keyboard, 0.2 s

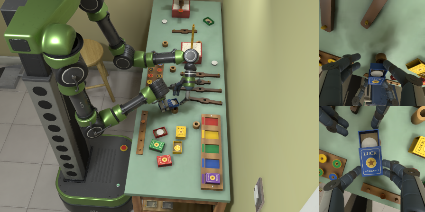R 14 1429 1178, 19 98 8, 36 0 -93, 43, tips 0 -31 145, 12 30 146, -12 30 146. L 101 1438 1233, -37 92 -15, 36 0 -93, 51, tips 0 34 145, 12 -34 147, -12 -34 147. Base. Camera 2259, 0 77 63, 100 0 0

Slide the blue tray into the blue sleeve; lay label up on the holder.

R> a1 x15 L> a11 r1 s2
